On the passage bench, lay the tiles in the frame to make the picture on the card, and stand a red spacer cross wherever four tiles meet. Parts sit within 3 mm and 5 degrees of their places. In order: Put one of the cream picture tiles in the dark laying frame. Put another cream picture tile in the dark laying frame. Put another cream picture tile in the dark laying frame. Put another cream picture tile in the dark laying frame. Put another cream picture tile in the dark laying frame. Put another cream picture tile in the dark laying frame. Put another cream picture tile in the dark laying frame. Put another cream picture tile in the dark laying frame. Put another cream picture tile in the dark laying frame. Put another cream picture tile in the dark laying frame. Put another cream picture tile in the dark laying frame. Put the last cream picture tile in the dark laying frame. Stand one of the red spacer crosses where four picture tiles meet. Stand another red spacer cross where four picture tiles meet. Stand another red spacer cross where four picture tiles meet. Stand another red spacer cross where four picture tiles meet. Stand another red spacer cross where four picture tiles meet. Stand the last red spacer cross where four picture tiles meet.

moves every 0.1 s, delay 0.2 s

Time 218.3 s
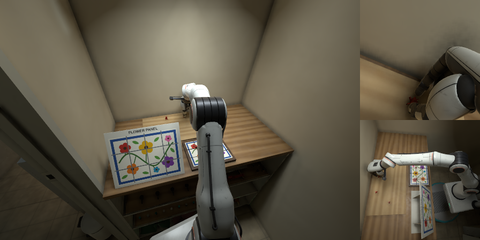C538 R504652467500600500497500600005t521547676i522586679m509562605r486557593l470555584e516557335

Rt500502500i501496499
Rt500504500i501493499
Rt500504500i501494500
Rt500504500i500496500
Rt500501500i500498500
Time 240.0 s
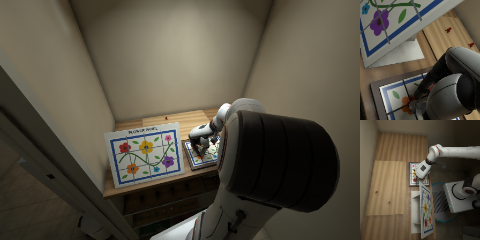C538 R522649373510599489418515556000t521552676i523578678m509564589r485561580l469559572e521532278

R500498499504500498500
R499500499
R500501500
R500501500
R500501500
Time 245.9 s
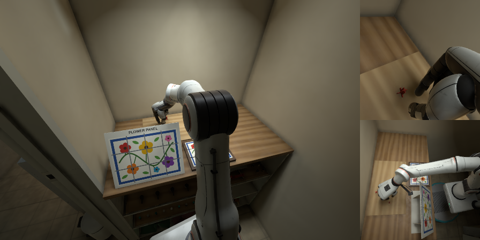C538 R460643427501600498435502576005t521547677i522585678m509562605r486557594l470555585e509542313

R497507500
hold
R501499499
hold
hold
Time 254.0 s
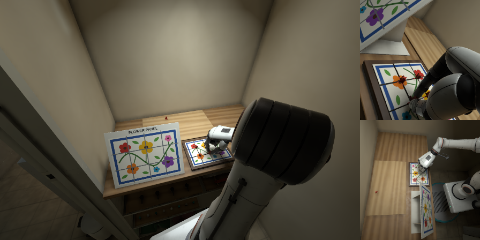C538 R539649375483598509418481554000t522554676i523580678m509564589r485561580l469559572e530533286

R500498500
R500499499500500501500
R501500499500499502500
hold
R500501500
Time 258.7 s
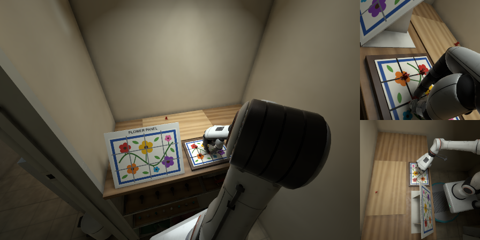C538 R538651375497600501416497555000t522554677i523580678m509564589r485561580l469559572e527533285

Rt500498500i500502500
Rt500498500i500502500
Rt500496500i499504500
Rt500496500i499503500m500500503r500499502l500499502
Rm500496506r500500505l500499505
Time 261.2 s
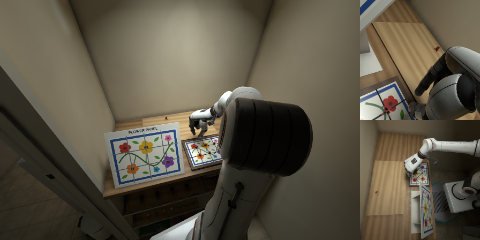C538 R516638402499600498429500570005t521547677i522586678m509562605r486557594l470556584e524533291

R458499550503511500500
R460499548503510500500
R459500549503511500500
R459502548502511500500
R459503549502510500500
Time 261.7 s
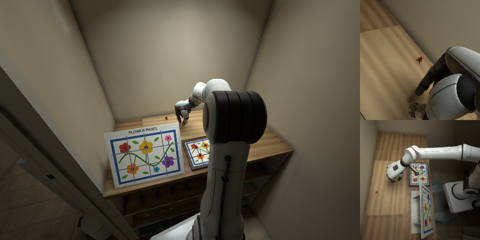C538 R494638429500600498445501583005t521547677i522586678m509562605r486557594l470556584e519539308

R460505548503510500500
R462508546503510500500
R468510539503509501500
R476512529503508501500
R485512518503506500500
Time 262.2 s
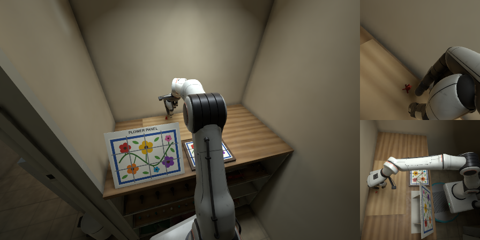C538 R474643454500600498461502592005t521547677i522586678m509562605r486557594l470556584e510552328

R493512509502504500500
R498506503
hold
R501499499
hold
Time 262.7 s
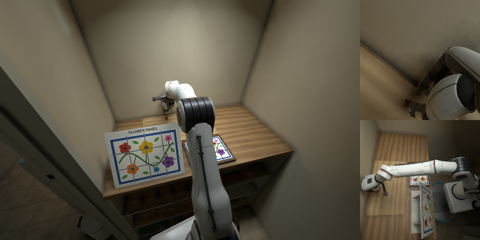C538 R469647460500600499467501594005t521547677i522586678m509562605r486557594l470556584e507556332

hold
hold
hold
R501498499
hold
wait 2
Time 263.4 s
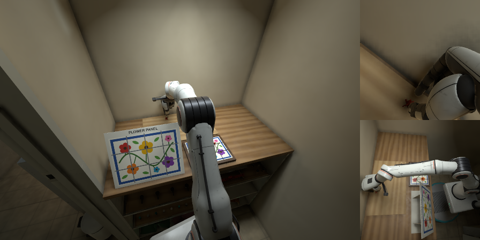C538 R469647460500600500467500594005t521547677i522586678m509562605r486557594l470556584e507556332

R500502500500498500500
R500504500500497500500
R500507499500498500500
R500507499
R500508499
R501507499
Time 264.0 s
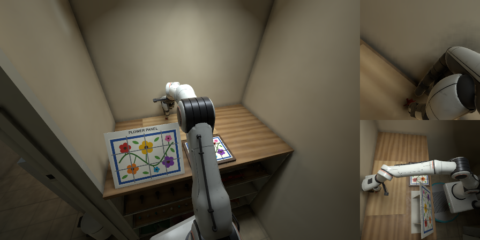C538 R469650460500600500464500593005t521547677i522586678m509562605r486557594l470556584e507557333

R501504499
R501502499
hold
hold
hold
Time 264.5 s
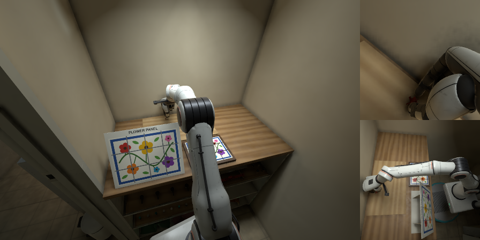C538 R469653460500600500464500593005t521547677i522586678m509562605r486557594l470556584e507558334

Rt500505500i500495500
hold
R500499499t500505500i501495500
Rt500505500i501494500
Rt500501499i500498499
Rt500504498i500495498m500500498r500501498l500500499
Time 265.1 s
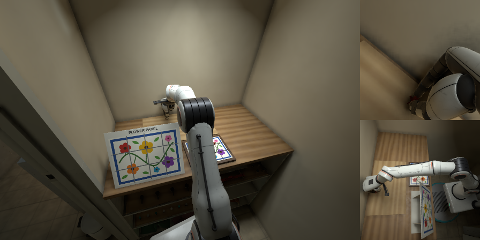C538 R469653460500600500464500593000t521552677i523581679m509562605r486557594l470556584e507558334

Rt501507497i501493497m500499495r500500496l501500496
Rr500500496
Rm500500495r500500496l501501496
Rm500500495r500500496l501501496
Rr500501496
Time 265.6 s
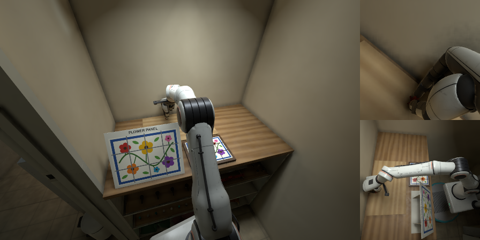C538 R469653460500600500464500593000t522553676i523580678m509562600r486557589l470556580e507558334

Rm500500496r500501496l500501497
Rm500500496r500501496l500501497
R500495499t501510498i502490497m500500496r499501496l500501497
R500489499t501511497i502489496m500500496l500501497
R503482497500499500500m500501496r499502498
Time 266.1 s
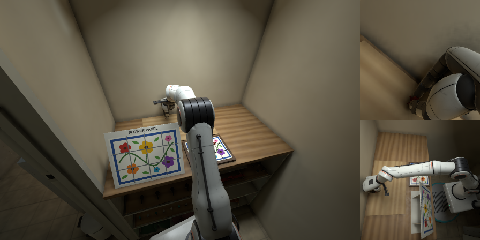C538 R469652460500600500464500593000t522553676i523580678m509562593r486558583l470558575e507557334

R508480492500497500500t501512496i501488496r500502498l500501498
R516479484500495500500m500502498l500501499
R527482474499494500500i502488496r500502499
R536485465498493500500
R540488460498492499500
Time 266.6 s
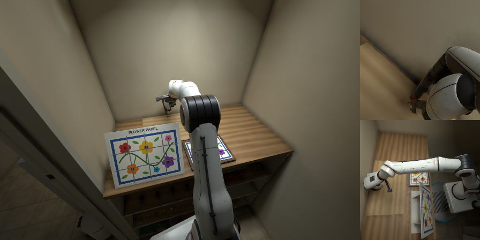C538 R476643453500600500458500591000t521554676i523580678m510564589r486560580l469559572e511550326

R543491458497491499500
R543494457497491499500
R543496457496491499500
R543497456496491498500
R544498457496491498500
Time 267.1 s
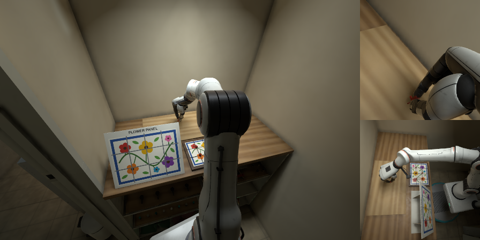C538 R498638431502600498444502583000t521554676i523580678m510564589r486561580l469560572e520540309

R543499457496491498500
R543500457495491498500
R543501456495491498500
R543502457496491498500
R543504457496491497500
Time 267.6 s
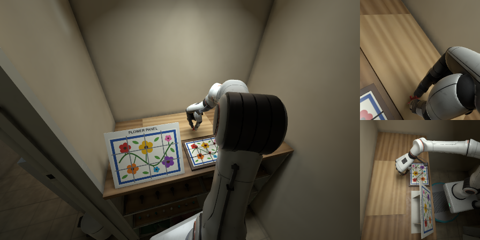C538 R522638408506600496431507572000t521554676i523580678m510564589r486561580l469560572e525535296

R542506458496491497500
R542507458496490498500
R538509462497491498500
R531512469497493498500
R521513478497495499500
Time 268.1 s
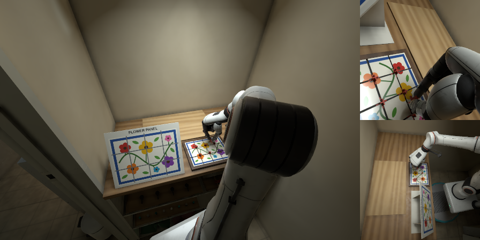C538 R545641386510599495420511559000t521554676i523580678m510564589r486561580l469560572e527533288

R513513487497496499500
R506509494
R502504498498499499500
hold
Rt502511497
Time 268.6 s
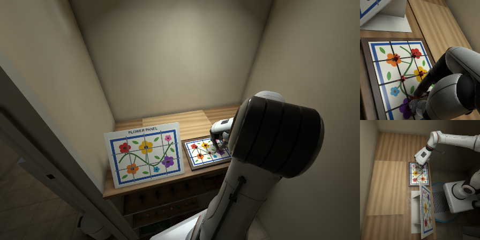C538 R551646379511599493417513554000t521554676i523580678m510564589r486561580l469560572e529534289

hold
hold
hold
R499500500
hold
hold
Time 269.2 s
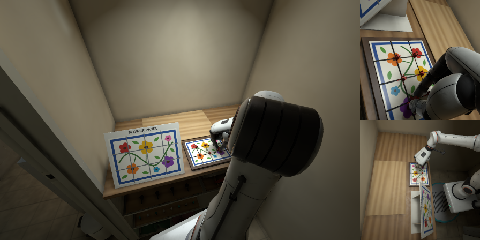C538 R551646379512599492417514554000t522554676i523580678m510564589r486561580l469560572e529534289

R500500499
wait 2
R500501499
R501503499
R501504499499500499500
R501504499
R500503499
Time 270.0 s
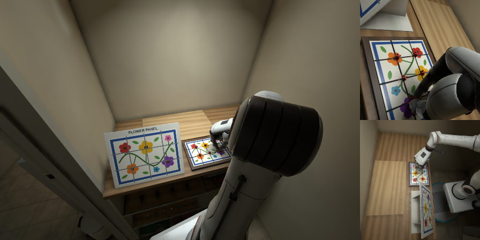C538 R551647379512599492417514554000t522554676i523580678m510564589r486561580l469560572e529534290

R500502499
R500501499
R500501500
hold
hold
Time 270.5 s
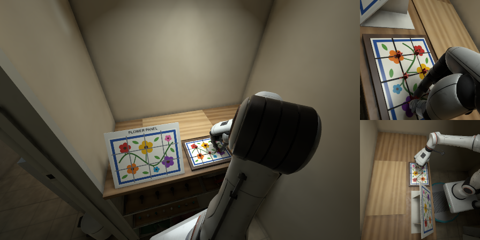C538 R552649379513599492417515553000t522554676i523580678m510564589r486561580l469560572e530534290

hold
R500499499
R500498499
R499499500
R498500502
hold
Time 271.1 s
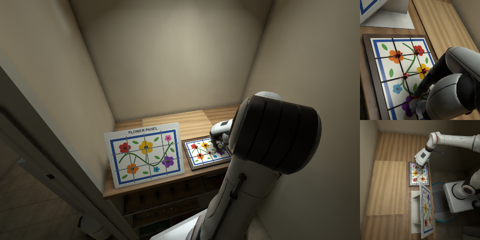C538 R552649379513599492417515553000t522554676i523580678m510564589r486561580l469560572e529534290

R499500500
R499500499
hold
R499500499
hold
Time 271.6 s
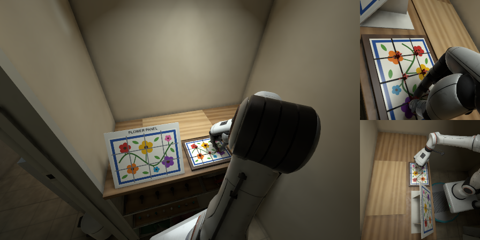C538 R551649379513599492417515553000t522554676i523580678m510564589r486561580l469560572e529534290

R499499499
hold
hold
hold
R500499500
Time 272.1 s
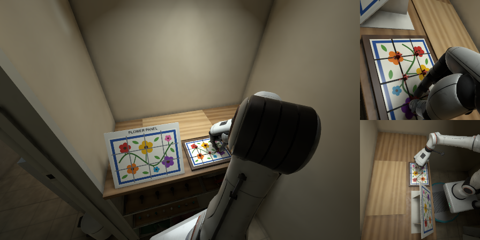C538 R551649379513599492417515553000t522554676i523580678m510564589r486561580l469560572e529534290

hold
R500500500
R500501499
R500501499
hold
hold
R500499500
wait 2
R500500499
R500501499
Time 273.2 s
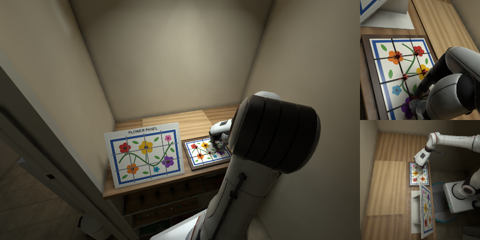C538 R551649379513599492417515553000t522554676i523580678m510564589r486561580l469560572e529534290

R500501499
R500501499
R500501500
hold
hold
hold
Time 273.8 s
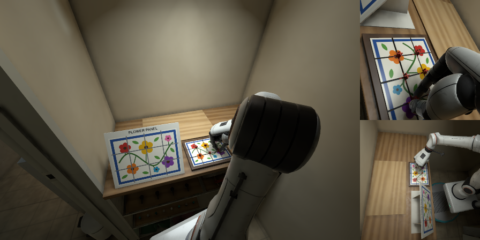C538 R551650379513599491417515553000t522554676i523580678m510564589r486561580l469560572e530534291

R501499499501500502500
R502499498502499504500
R502500498503499506500
R502501498504500506500
R503502498504500506500
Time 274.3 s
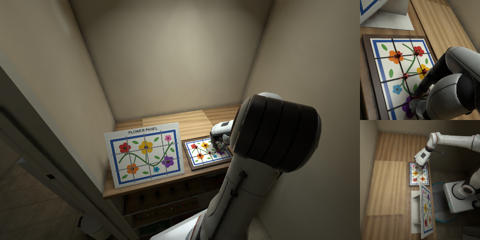C538 R551650379507600494416509553000t522554676i523580678m510564589r486561580l469560572e531534291

R502502498503500505500
R501502499502500504500
hold
R500500499500500501500
hold
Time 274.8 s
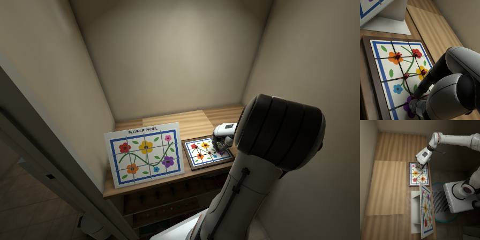C538 R552651379499600500415499553000t522554676i523580678m510564589r486561580l469560572e533535292

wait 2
Rt501506498i501494498
Rt500499500i500499500
Ri500501500
Rt500499500i500502500
Rt500498500i499502500
Rt500497500i499503500
Rt500497500i499503500
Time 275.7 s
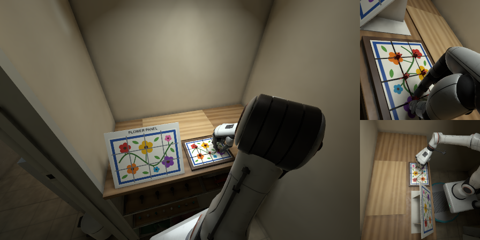C538 R552651379499600499415499553000t522551677i523582678m510564589r486561580l469560572e533535292

Ri500503500m500497505r500499502l501498505
Rt500498500m500499505r500497509l500498504
Rt500499500i500501500m499499510r500498506l501497508
Rm499500506l500499505
Rr500500503l500500504
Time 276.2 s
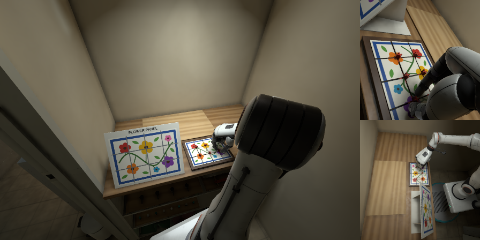C538 R552651379499600499415499553005t521548677i522586678m510563594r486558586l469557576e533535292

Rm500500503l501500502
Rr500500503l501500502
Rm500500503r500500503l501500502
R500497500m500500503r500500503l500500502
R500493500m500500503
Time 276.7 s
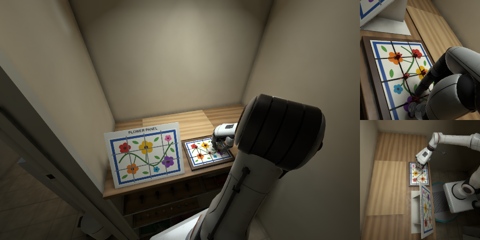C538 R552651379499600499415499553005t521548677i522586678m509562601r486558590l469556582e533535292

R500489499m500500503r500499502l501499501
R500486499
R500483500
R499480500
R500473501t500494500i499505500
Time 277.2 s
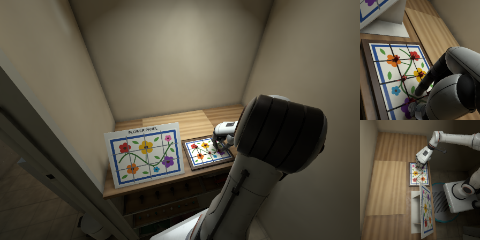C538 R552646379499600500415499553005t521548677i522586678m509562605r486557594l470555585e532534290

R501464504t500489500i499511500
R503460511t500484500i499516500
R506460520500500499500t500483500i499518500
R508470526t500483500i500517500
R509483529t500483500i500517500
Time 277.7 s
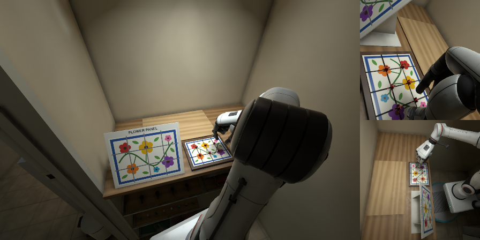C538 R553628383499600500415499553025t521534677i522599678m509562606r486557594l470555585e530533288

R508496525t500483500i500517500
R505502517t500482500i500517500
R502503508t500482500i500516500
Rt500484500i500516500
Rt500485500i500511500
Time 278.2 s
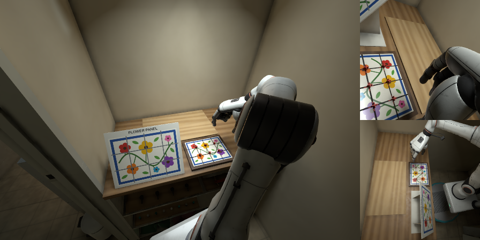C538 R557622395499600499415500553068t521506677i521628678m509562605r486557594l470555585e535536296

Rt500487499i500511498
hold
hold
Rt501499500
hold
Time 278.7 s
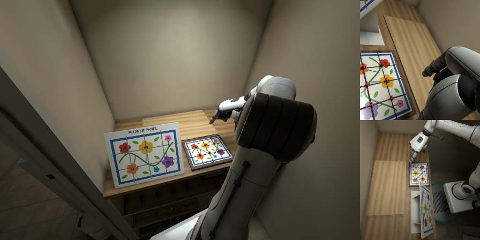C538 R557623395500600500415500553098t521485675i521646677m509562605r486557594l470555585e535536296

hold
hold
hold
hold
hold
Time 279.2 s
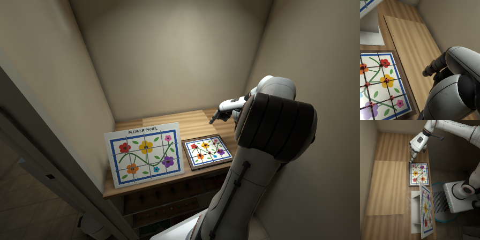C538 R557623395500600500415500553098t522484675i521646677m509562605r486557594l470555585e535536296

hold
hold
hold
hold
hold
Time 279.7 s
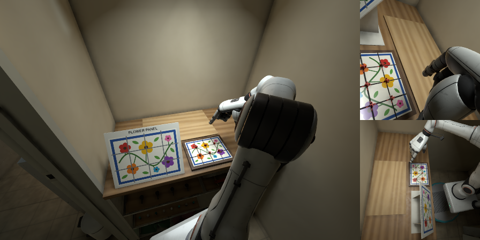C538 R557623395500600500415500553098t522484675i521646677m509562605r486557594l470555585e535536296

done
